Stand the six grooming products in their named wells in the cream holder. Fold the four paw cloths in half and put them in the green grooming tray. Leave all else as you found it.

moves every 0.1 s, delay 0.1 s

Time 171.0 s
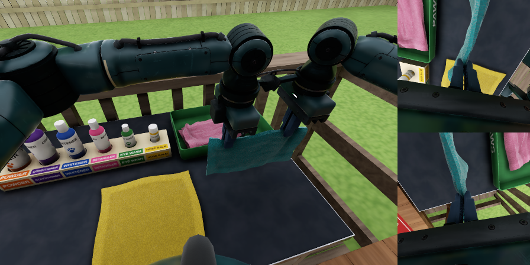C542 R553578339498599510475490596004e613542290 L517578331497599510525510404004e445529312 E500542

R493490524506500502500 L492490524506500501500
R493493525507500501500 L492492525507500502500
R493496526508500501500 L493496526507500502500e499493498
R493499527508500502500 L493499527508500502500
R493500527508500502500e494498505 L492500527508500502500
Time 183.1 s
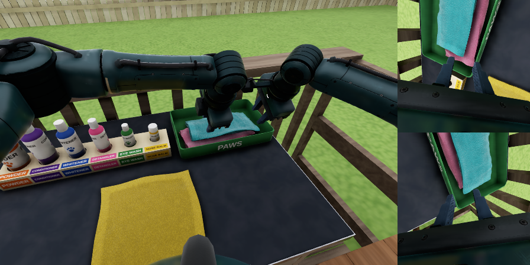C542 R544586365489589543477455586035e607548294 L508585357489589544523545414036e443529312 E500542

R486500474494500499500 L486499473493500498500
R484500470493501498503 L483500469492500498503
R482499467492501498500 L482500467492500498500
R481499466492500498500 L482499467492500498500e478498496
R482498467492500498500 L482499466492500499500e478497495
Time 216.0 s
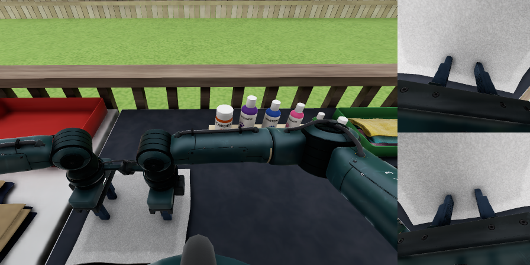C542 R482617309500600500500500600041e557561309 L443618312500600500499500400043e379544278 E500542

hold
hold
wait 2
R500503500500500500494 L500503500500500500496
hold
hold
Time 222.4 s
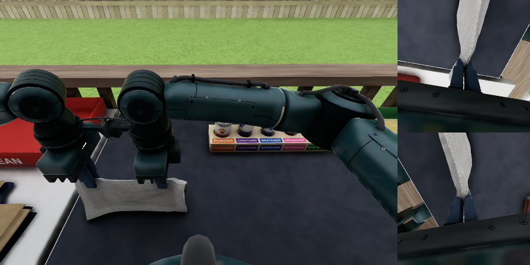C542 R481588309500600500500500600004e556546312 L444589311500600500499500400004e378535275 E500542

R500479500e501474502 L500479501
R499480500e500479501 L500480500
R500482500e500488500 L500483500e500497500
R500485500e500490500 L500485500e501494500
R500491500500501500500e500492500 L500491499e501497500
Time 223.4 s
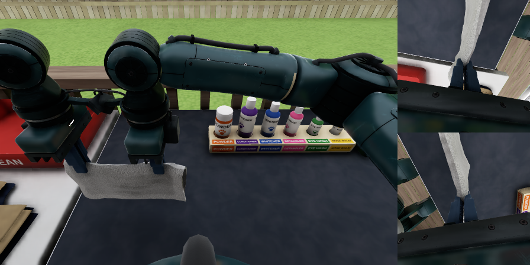C542 R482577309500600500501500600004e556535312 L444577312500600500499500400004e378530275 E500542

hold
B500498499
B501496499
B502493498
L501500500 B502490497
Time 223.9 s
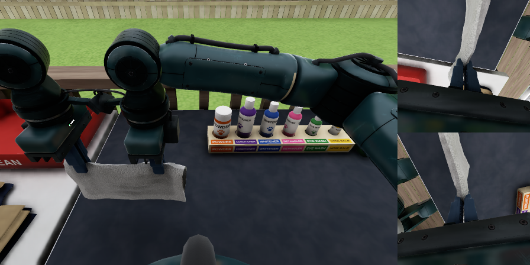C542 R481577309500600500501500600004e555534312 L444577312500600500499500400004e378529275 E500542

B502487496
B503484495
B503481494
B504479493
B504477492
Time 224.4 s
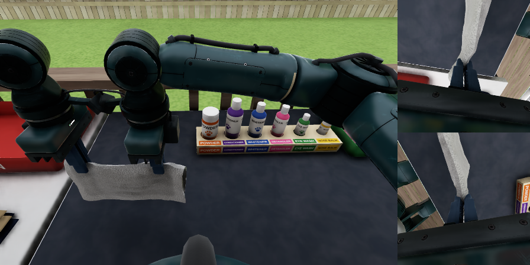C542 R482577309500600500501500600004e554534312 L444577312500600500499500400004e377529275 E500542

B505475492
L500500500 B505472491
B506470491
B506468490
B506467489
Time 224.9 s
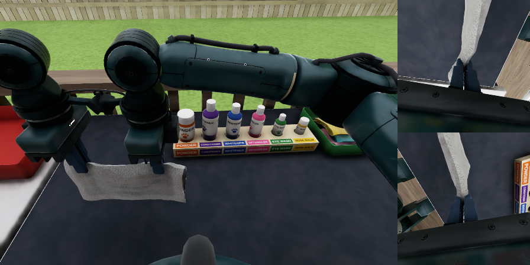C542 R481577309500600500501500600004e553535312 L444577312500600500499500400004e376529275 E500542

B506465489
B506464489
B507463488
B507462487
B507461488
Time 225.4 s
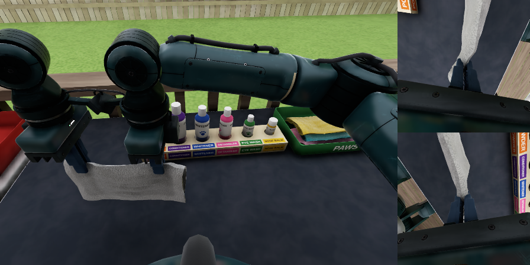C542 R481577309500600500501500600004e553535312 L444577312500600500499500400004e376529274 E500542

B507461488
B507461487
B507460487
B507461488
B507461488
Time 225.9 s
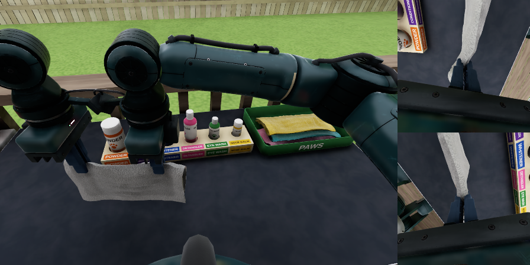C542 R481577309500600500501500600004e553534312 L444577312500600500499500400004e376529274 E500542

B507462488
B507463488
B506464488
B506465489
B506467490
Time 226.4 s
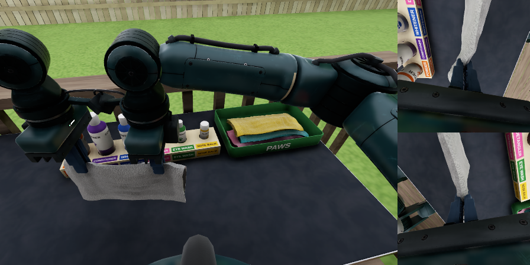C542 R481577309500600500501500600004e553534312 L444577312500600500499500400004e376529275 E500542

B506468490
B505470490
B505472491
B505475492
B505477493
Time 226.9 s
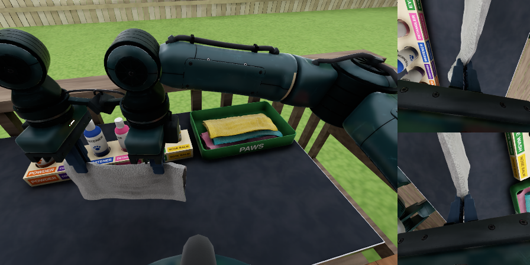C542 R481577309500600500501500600004e554535312 L444577312500600500499500400004e376529275 E500542

B504479493
B503482494
B503485495
B502487496
B502490497
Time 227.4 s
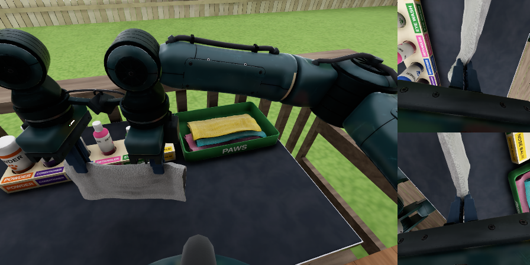C542 R481577309500600500501500600004e555535312 L444577312500600500499500400004e377529275 E500542

B501493498
B501496499
hold
hold
hold
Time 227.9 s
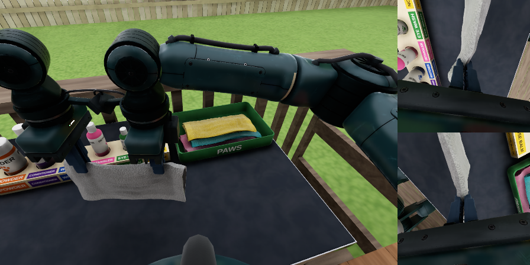C542 R481577309500600500501500600004e556534312 L444577312500600500499500400004e378529275 E500542

hold
hold
R502500501 L502500501
R505499502 L505500502
R508499504501500500500 L508499503501500500500
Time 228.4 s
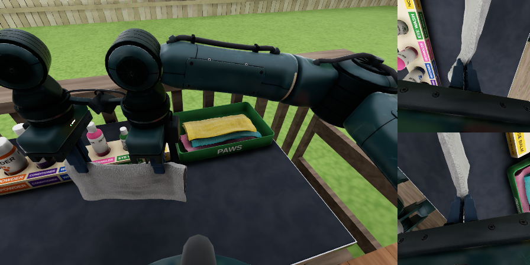C542 R482577309500600500501500600004e556534312 L444577312500600500499500400004e378529276 E500542

R510499505501499500500 L510499504501499500500
R512499506501499500500 L512498505501499500500
R515499508501499500500 L515498506501499500500
R519499510501499500500 L518498507502498500500
R521498510502498500500 L521498508502498500500
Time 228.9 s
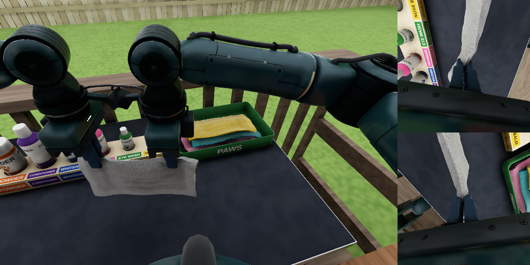C542 R489576313500600502499498600004e562535312 L451576314500600502502502400004e382528281 E500542

R523498511502498500500 L523498509502498500500
R525498513502498500500 L525498509502498500500
R527498514502498500500 L527498510503498500500
R527497514502498500500 L527497511503498500500e524492519
R527497514503498500500 L527497511503498500500e523491517
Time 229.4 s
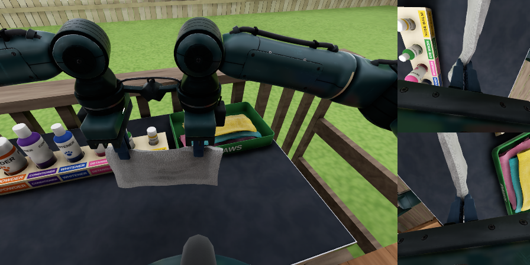C542 R502575319499600506495494600004e575535310 L465575319499600506506506400004e392526292 E500542

R527497513503497500500 L527497510503498500500
R527498513502497500500 L527498510502498500500
R527498514502498500500 L527497511502498500500
R527498514503498500500 L527498511503498500500
R527497514503498500500 L527497510503498500500
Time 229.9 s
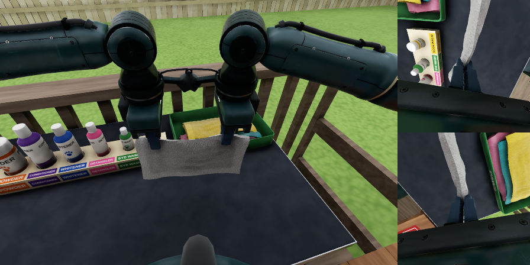C542 R517574327499600510490490599004e588536306 L480573325499600510510510401004e406523301 E500542

R527497514503498500500 L527497511503497500500
R526498515503497500500 L526497512503497500500
R523498518504497500500 L523498515504498500500
R519498522505497500500 L519498518505498500500e521493505
R516498526506497501500e509498494 L516499522507497501500
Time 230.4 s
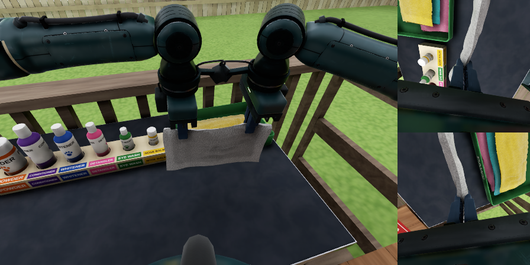C542 R530573336497599516485484598004e599536301 L493572332498599515514515402004e420521307 E500542

R514499528507497501500e509498494 L514498524508497501500
R513499529508497501500 L513499525508497501500
R512498529508497501500 L512499526508497501500
R512498529508497501500 L512498526508497502500
R512498530508497502500 L512498525508497502500
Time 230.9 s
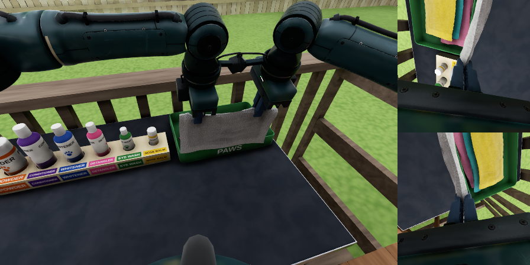C542 R538572351494596528480472594004e603536298 L501571346494596528519529406004e431519309 E500542

R511498530508498502500 L511498526508497502500
R509499529508498501500 L509499527508497501500
R505500529508498501500 L505500527507498501500
R500500530507499501500 L500500528506499501500
R496500530506499501500 L496500529506500501500
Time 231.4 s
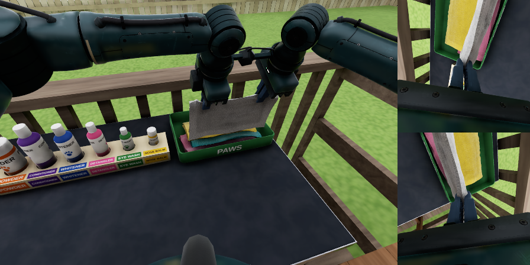C542 R542571368490591541478458588004e604538298 L506571360490591540523541412004e441520310 E500542

R494500530506500501500 L493501530506500502500e505500500
R493500530506500501500 L492501530506500502500
R493501530506500501500 L492500530506500501500
R493501530506500502500 L492501530506500501500
R493501530506500502500 L491501530506500502500
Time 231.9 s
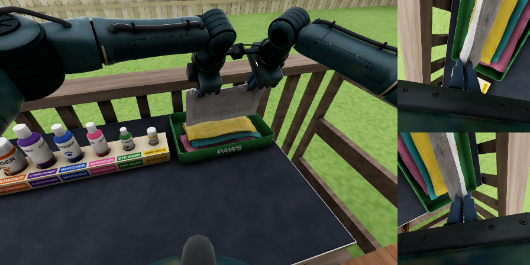C542 R538572384487586549478449583004e596540303 L502571377487586549522551417004e444521311 E500542

R493500530506500501500e483499508 L492501530506500502500
R493500529506500501500e482499508 L492501529506500501500
R494500526506500501500e484499507 L492501526505500501500
R495503522505500501500e484503507 L493503523504500501500
R496505518504501501500e486503506 L495506519504500501500
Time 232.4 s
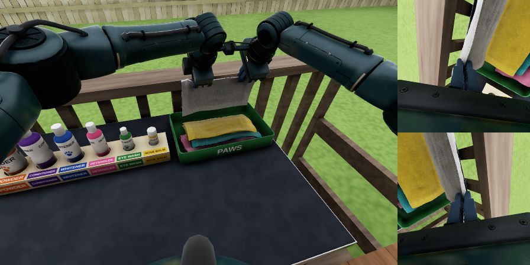C542 R534572400485581557479441578004e586540307 L498572392485581557520559422004e448525311 E500542

R497509514503501500500 L496508515503500501500
R498509511502500500500 L497510510
R498511508502500500500 L498511507502500500500
R499510506 L498511506
R499509504501500500500 L498509505
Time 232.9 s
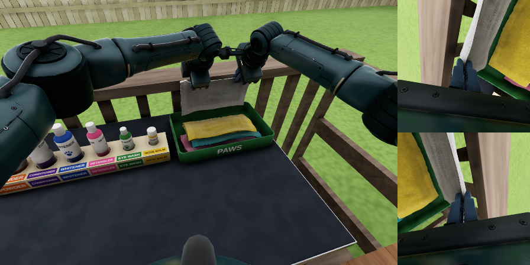C542 R532577406485578561480438576004e580542309 L496577398485578561520563424004e452529311 E500542

R500506503 L499506503
R500504503 L499504502
R500502502 L499503501
hold
hold
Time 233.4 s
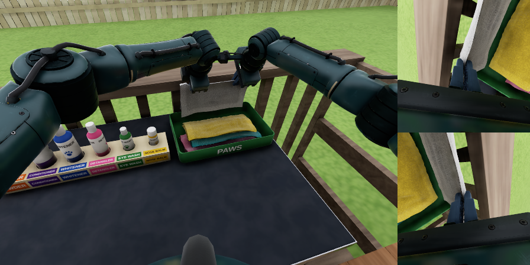C542 R532580408484578561480437575004e578543309 L496579400485578561520563424004e453531312 E500542

hold
hold
hold
hold
hold
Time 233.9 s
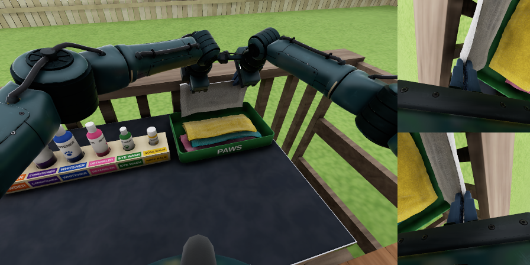C542 R532580408484578561480437575004e578544309 L496580400485578561520563424004e453532312 E500542

hold
hold
hold
hold
hold
hold
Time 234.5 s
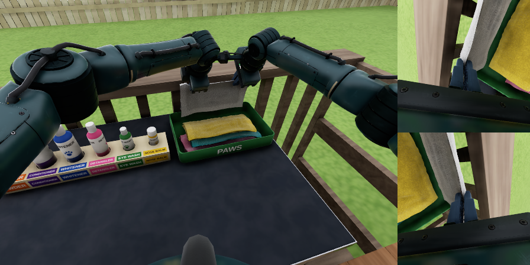C542 R532580408484578561480437575004e578543309 L496579400485578561520563424004e453532312 E500542

hold
hold
R501501500 L500501500
R501503500501500500500 L500503500501500501500
R501505499 L500505499
R501506499 L500506499
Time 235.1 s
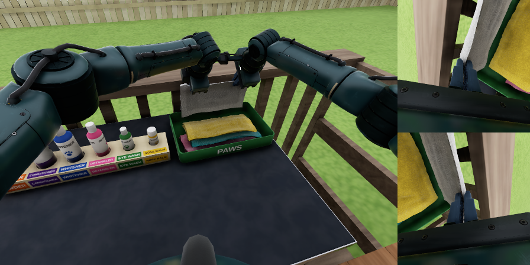C542 R532581407484578561480437575004e579544309 L496580400485577561519563425004e453532312 E500542

R500508499501500501500 L499508499
R500510499 L499510499501499501500
R501511499501500500500 L500511498
R502511497501500500500 L501511497501500501500e500501500
R502510495 L501510495
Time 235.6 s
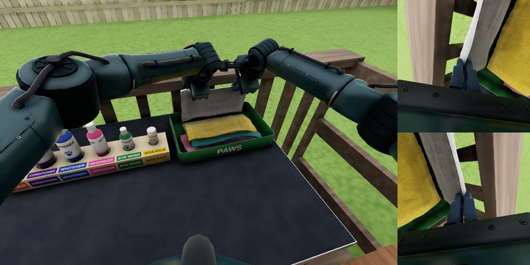C542 R532586407484577562481436574004e580547309 L496585399484577562519564426004e453534312 E500542

R502509493 L502509492
R502508491 L501509491
R503508490 L501508490
R503508490 L502507490
R503507490 L503507489
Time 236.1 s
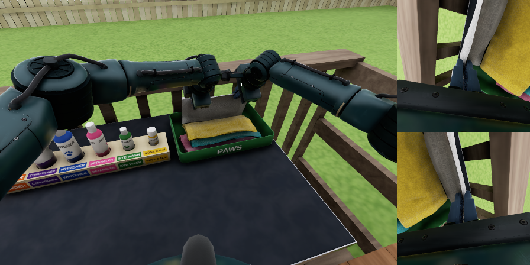C542 R533591402483577562481436574004e585550307 L497590394484576562519564426004e450534312 E500542

R504507490 L502507489
R503507490 L502507490
R503507490 L502507490
R503507490 L502508489
R503507490 L503507489
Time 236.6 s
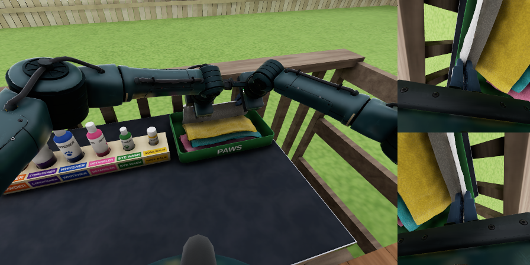C542 R535595396484577562481436574004e591552304 L499594389484577562519564426004e448535312 E500542

R503507490 L502507490
R503507489 L502507490
R503507489 L502507489
R504507490 L502506489
R503507490 L502506490e500498500
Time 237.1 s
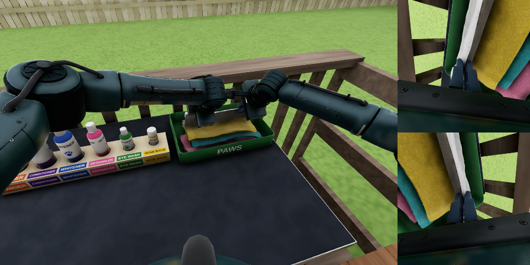C542 R536599390484577562481436574004e596554301 L500598383484577562519564426004e446536312 E500542

R503506490e508501495 L503507490
R504506490e508500495 L503506489
R503505490e508499495 L502505489
R503505490e507502495 L502505489
R503503491e507501495 L502504491
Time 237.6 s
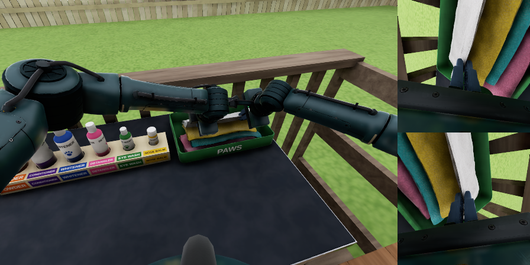C542 R538602385483577562481436574004e600555298 L502601377484577562519564426004e446536312 E500542

R503503492 L502503492
R502503494 L501503493
R502503495 L501502495
R501502496 L501502496
R501501497 L501501497
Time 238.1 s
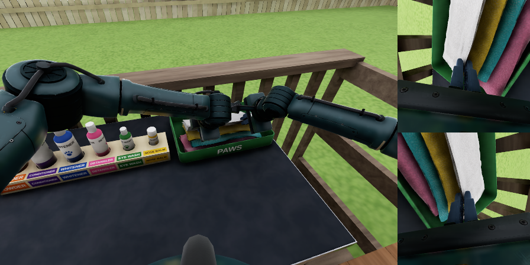C542 R539603381483577562481436574004e603556296 L503603373484577562519564426004e446536312 E500542

hold
hold
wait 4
R501499499 L500499498
R502498498 L501499496501499500500
R502498497 L501498496
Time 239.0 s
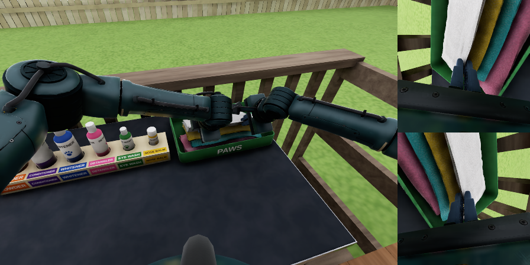C542 R539603380484577562481436574004e604556295 L503603372484577562519564426004e446536312 E500542

R502498497 L501499497
L500499498
hold
hold
hold
R500499500500500499510 L499499500500500500510
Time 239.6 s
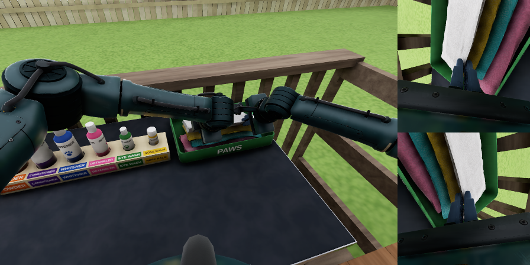C542 R540603379483577562481436574004e605555295 L504602371483576563519565426004e446536312 E500542

R500499499500500499513 L499499500500500500513
R501498499 L499498500
R500498499501500500512 L501498499499500500511
L501498499
R499499499 L500498500
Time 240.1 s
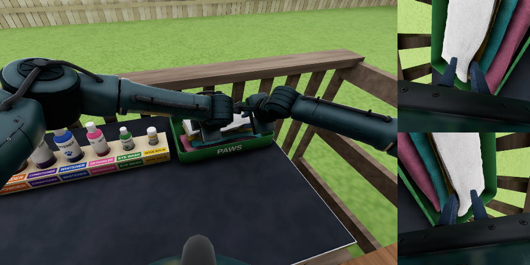C542 R540602379484576563480435574026e605555295 L503602371483577562520564426026e445535312 E500542

hold
R500499500 L500499500
hold
hold
R501497498 L501497498
R501493496499500500500 L501494496
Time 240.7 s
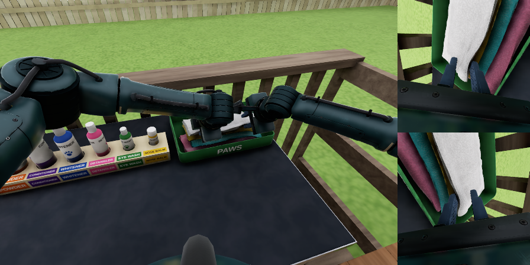C542 R540602379484576563480435574026e605555294 L503601371483577562520564426026e445535312 E500542

R501489493 L502489493500501500500
R501486491499500501503 L503486490500501500503
R502484489498500500500 L503485489499500500500
R503484489496500499505 L503485489497500499503
R503485489494500499500 L503484489495500499500
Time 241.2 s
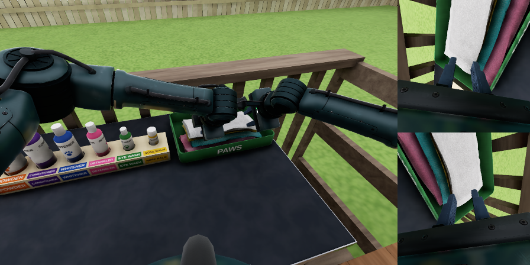C542 R541595375484577561481437575029e607552293 L505595367484577562519564425029e444531312 E500542

R503484489494500499500 L503484488493500499500
R503484489493500498500 L503485488493500498500
R503484489493500498503 L503485489493500498504e497488498
R502485489493500498500 L503485490493500498500e499488498
R502486490494500499500 L503486490494500499500e499494499
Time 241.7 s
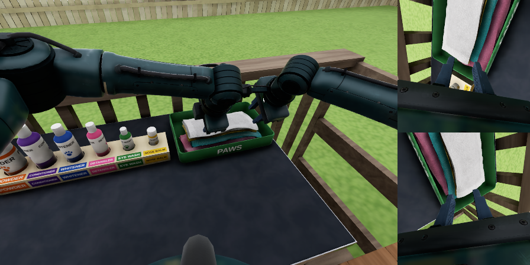C542 R542587368486585552479447582035e609547293 L506587360487584552521554418036e442526311 E500542

R502490493495500499500 L501490492495500499500e497496499
R501493495497500499500 L501494495497500499500
L501497498
R500499499
hold
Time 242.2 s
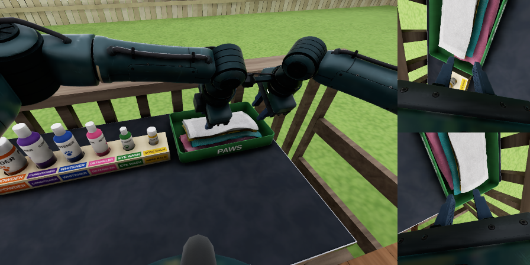C542 R543582365488588545478453585035e608543294 L507581357488588546521547415036e442523311 E500542

hold
R501499498499501500504 L498499497499500500503
R503497495498501500510 L495497492498500500509
R505494491497501500500 L492494486497501499500
R507493487496502499509 L489492481496502499510
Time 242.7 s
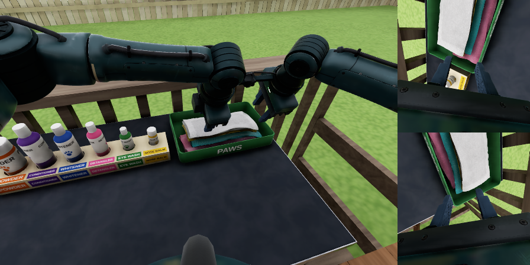C542 R544581363489589544479455587045e609543293 L506581354489589544521546414045e440523311 E500542

R508491482494503499500 L485491476494502499500
R509489480493503499510 L483490472493503499510
R510488479493503499500 L482488470493503499500
R510488478493503498511 L482488469493503499510
R510488478493503498500 L482488469493503498500
